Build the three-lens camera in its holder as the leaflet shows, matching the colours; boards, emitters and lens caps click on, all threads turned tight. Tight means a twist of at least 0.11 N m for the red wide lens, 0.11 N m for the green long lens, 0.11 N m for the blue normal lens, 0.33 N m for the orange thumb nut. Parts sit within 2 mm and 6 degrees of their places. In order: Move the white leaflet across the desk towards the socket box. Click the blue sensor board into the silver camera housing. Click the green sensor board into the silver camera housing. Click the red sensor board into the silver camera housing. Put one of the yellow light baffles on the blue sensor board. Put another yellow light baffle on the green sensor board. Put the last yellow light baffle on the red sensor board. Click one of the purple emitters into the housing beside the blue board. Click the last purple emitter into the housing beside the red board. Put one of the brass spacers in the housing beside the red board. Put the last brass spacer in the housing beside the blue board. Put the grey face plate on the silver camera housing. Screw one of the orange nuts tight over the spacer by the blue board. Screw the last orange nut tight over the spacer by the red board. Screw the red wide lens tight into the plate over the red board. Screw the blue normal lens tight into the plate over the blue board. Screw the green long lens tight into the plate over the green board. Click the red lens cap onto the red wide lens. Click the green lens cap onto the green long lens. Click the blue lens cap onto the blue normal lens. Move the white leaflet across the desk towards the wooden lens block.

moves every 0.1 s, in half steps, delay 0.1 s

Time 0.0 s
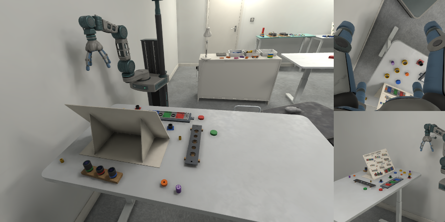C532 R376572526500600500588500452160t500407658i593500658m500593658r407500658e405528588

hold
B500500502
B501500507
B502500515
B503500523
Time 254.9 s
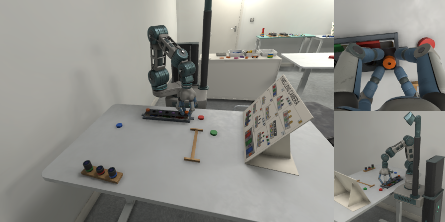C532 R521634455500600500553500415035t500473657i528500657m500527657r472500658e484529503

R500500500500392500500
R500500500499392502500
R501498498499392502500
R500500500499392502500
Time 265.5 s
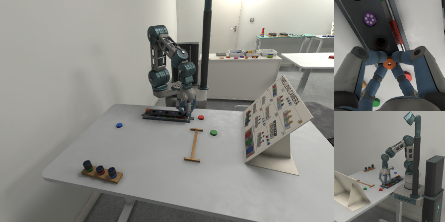C532 R521634455500600500600500506019t500481656i520500656m500519657r482500657e484529502

R501500498500610500500
R501500498500610500500
R501500498501608498500
R501500498501608498500e503504508
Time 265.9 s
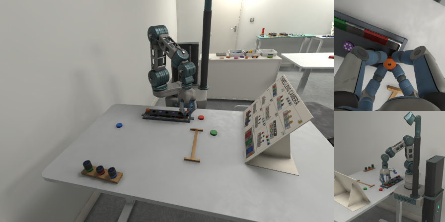C532 R521634455499600500574501432019t500481657i519500656m500519657r481500657e484529502

R501500498500610500500
R501500498500610500500
R501500498500608500500
R501500498498608499500
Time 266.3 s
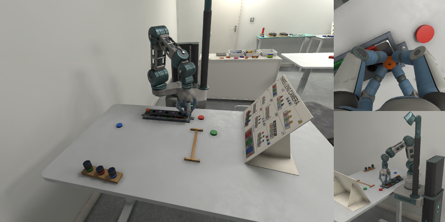C532 R521634455499600500502500400019t500481656i519500656m500519657r481500657e485530503

R501500498499610497500
R501500498501610498500
R501500498501608498500i488499494m501487493r513499493
R501500498500608500500i488499494m501487493r513499493
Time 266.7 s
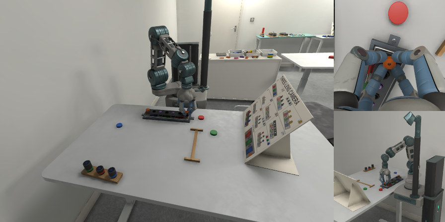C532 R521634455500600500429500429019t500481656i520500656m500519657r481500657e485530503

R501500498498608499500i488499494m501487493r513499493e504506510
R501500498498610499500i488499494m501487493r513499493
R501500498498610499500i489499495m501487494r513499494
R501500498501608498500i488498494m501487493r513498494
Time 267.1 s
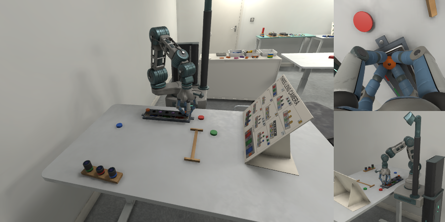C532 R521634455500600500400500502019t500481656i519500656m500519657r481500656e486531505

R501500498498602499500i488498494m501487493r513498494
R501500498498564499500i488498494m501486493r513498494
R501500498498524499500i488498494m501486493r513498494
Ri488498494m501486493r513498494
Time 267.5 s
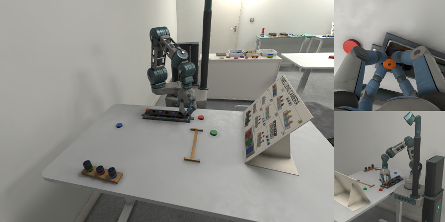C532 R521634455500600500423500563019t500481656i519500656m500519656r481500657e487531505

Ri488498494m501486493r513498494
Rt500506497i491499496m501490495r510499496
R501500498500496500500t500502500i497500499m500496499r503499499
R501498498500490500500t500499500i501500500m500501500r499500500
R501498498500474500500t500497500i503500500m500503500r497500500
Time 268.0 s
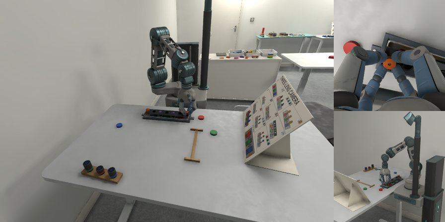C532 R521634455500600500423500564020t500481657i520500656m500520657r481500657e487531505

R500498500498456499500t500495500i505500500m500505500r495500500
R500498500500428500500t500494500i506500500m500506500r493500500
R498500499500404500500r495500500
R500502500500394500500
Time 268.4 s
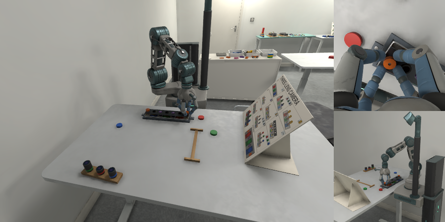C532 R521634455500600500404500527032t500475657i525500657m500526657r475500657e486531505

R500500500500392500500t500498501i501500501e500500500
R500500500500392500500
R499500502500392500500
R500500500500392500500
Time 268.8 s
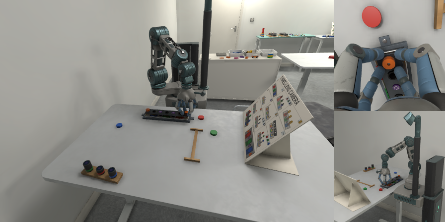C532 R521634455500600500413500450036t500472658i527500658m500527657r473500657e485530504

R500500500500392500500
R500500500499392502500
R500500500499392502500
R500500500500392500500
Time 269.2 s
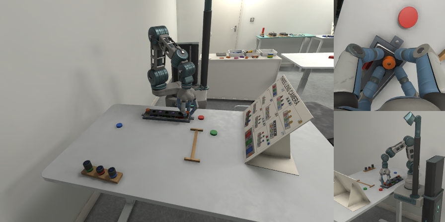C532 R521634455500600500466500406036t500472658i527500658m500528657r473500657e485530503

R500500500502392501500
R500500500499392502500
R500500500499392502500
R500500500500392500500
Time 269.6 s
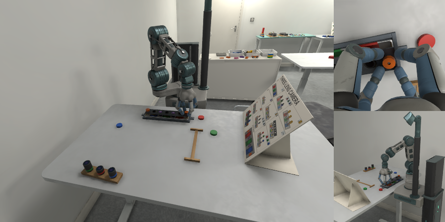C532 R521634455500600500553500415036t500472658i527500658m500528657r473500657e484529502

R500500500500392500500
R500500500500392500500
R500500500499392502500
R500500500499392502500
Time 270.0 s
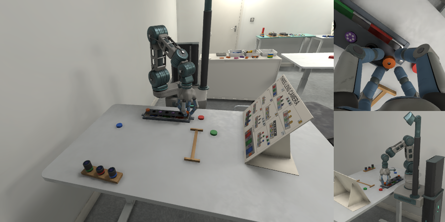C532 R521634455500600500595500470036t500473657i527500658m500528657r473500657e484529502

R500500500499390502500
R500500500500390500500
R500500500500392500500
R500500500500392500500
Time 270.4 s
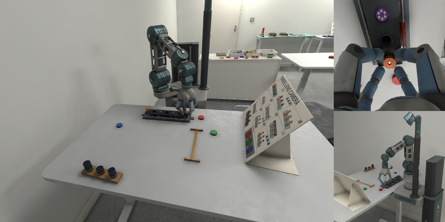C532 R521634455500600500588500548036t500472658i527500658m500528657r473500657e483529502

R500500500499392502500i501500500
R500500500499392502500
R500500500500392500500
R500500500500392500500
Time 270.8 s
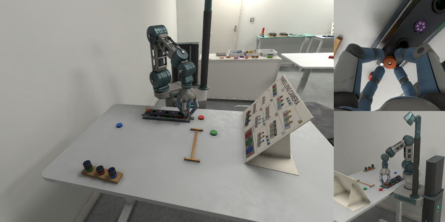C532 R521634455500600500516500599036t500472658i527500658m500528657r473500657e483529501

R498500499500400500500
R500500500500436500500
hold
hold
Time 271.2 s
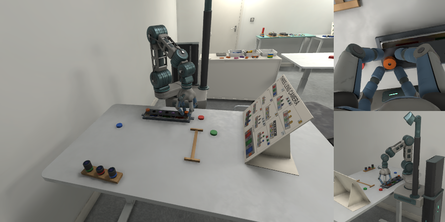C532 R521634455500600500460500592036t500472658i528500658m500528657r473500657e483529501

hold
R500500500500504500500t500505500i495500500m500490500r509500500
R500500500500510500500
R500502500500526500500t500505500i495500500m500495500r504500500
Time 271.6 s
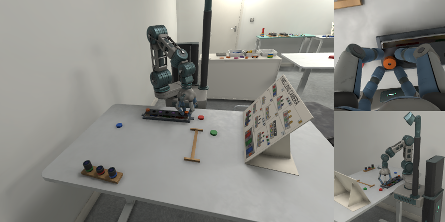C532 R521634455500600500460500592033t500473658i527500658m500526657r475500657e483529501

R500502500500544500500t500505500i495500500r503500500
R501502498500570500500t500505500i495500500m500501500r499500500
R501502498500592500500t500507497i489500495m500487495r512500495
R500504500500604500500t500513492i479500487m500475486r523500487
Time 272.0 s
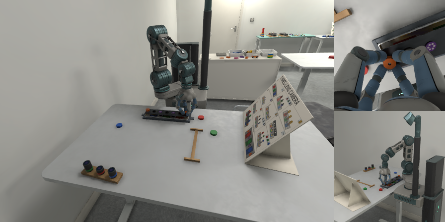C532 R521634455500600500491500600022t500480658i521500658m500521658r479500657e483529501

R500504500500606500500t500516490i474500483m500469482r529500483
R500502500500606500500t500514491i476500485m500473484r526500485
R500500500500606500500t500516490i473500483m500470482r528500482e506502507
R500500500500606500500t500517490m500470481r529500481
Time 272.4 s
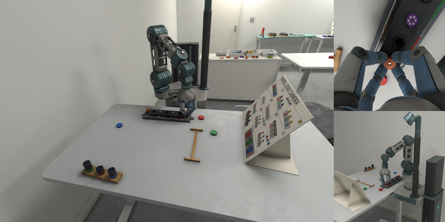C532 R521634455500600500563500578018t500482656i519500656m500519657r482500656e483529501

R500500500497606501500
R502500496499604502500
R501500498500606500500
R501500498500606500500
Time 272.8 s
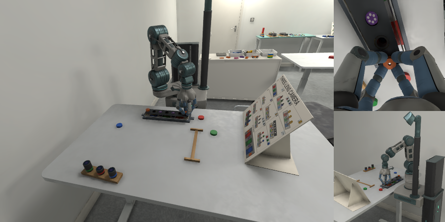C532 R521634455500600500599500511018t500482655i519500656m500519656r482500656e484529502

R503500499500606500500
R503500499500606500500
R501500498500604500500
R501500498500604500500
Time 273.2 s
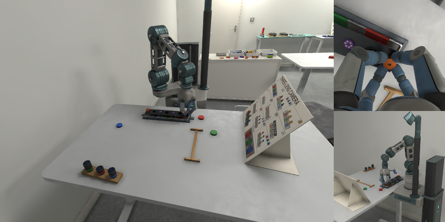C532 R521634455500600500572500430018t500482656i519500656m500518656r482500656e484529502

R501500498500606500500
R501500498500606500500e506506507
R501500498500606500500
R501500498500606500500
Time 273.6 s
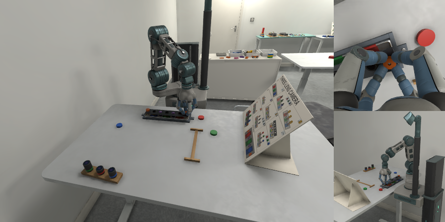C532 R521634455500600500512500401018t500482656i519500656m500518656r482500656e485530503

R501500498501606498500
R501500498501606498500
R501500498500606500500
R501500498500606500500
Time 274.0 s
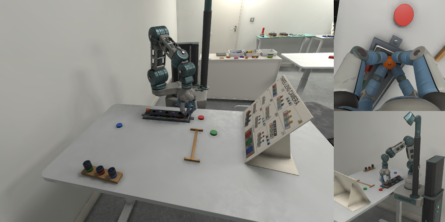C532 R521634455500600500439500421018t500482656i519500656m500518656r482500656e485530504

R499500497501606498500
R499500497499606497500
R499500497498600499500
R499500497500566500500t500516491m500470481
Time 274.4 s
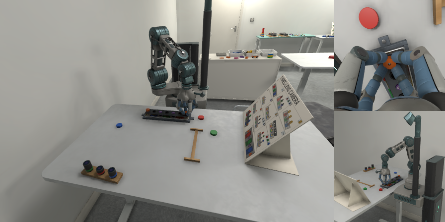C532 R521634455500600500401500486018t500482656i519500656m500518656r482500656e486530504

hold
hold
hold
Rt500508496i485500492m500484492r516500492
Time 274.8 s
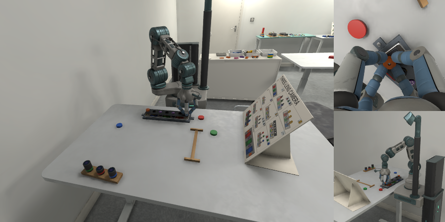C532 R521634455500600501401500514018t500482656i519500656m500519656r482500656e486531504

R499498497t500501500i499500500m500501500r499500500
Rt500498500i502500500m500502500r498500500
R498494499t500496500i504500500m500504500r496500500
R500478500t500489500i511500500m500511500r489500500
R495464496498498499500t500480500i518500500m500517500r481500499
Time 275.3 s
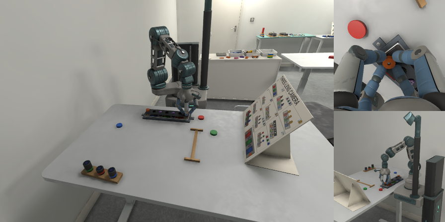C532 R521633455500600500401500515026t500478656i522500656m500522657r477500657e486531504

R475460477496486500500t500485501i515500501r485500500
R452466454495472502500t500493501
R436476434493462501500t500499501r498500501
R427486426490458502500
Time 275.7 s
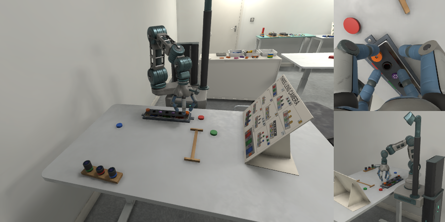C532 R515626448500600497400500500057t500461657i538500657m500538657r461500657e483530507

R421492424489456506500
R421496424490454509500m500501501
R424498423489454511500
R422496422489456511500
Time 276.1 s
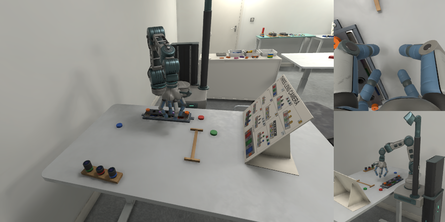C532 R498624431499599490405496468059t500461658i538500657m500539657r461500658e481530503

R424496423491456511500
R424496423492456514500e489522459
R425498421492454514500e487522458
R423498425490454513500
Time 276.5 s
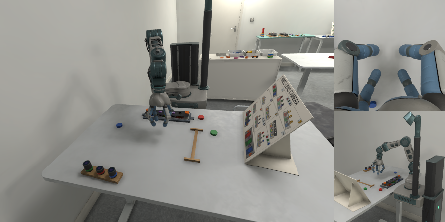C532 R482623414495598483422486439059t500461658i538500657m500539658r461500658e480533494

R425498421491456516500
R425496421492456518500
R424496423492456518500
R424496423492458518500
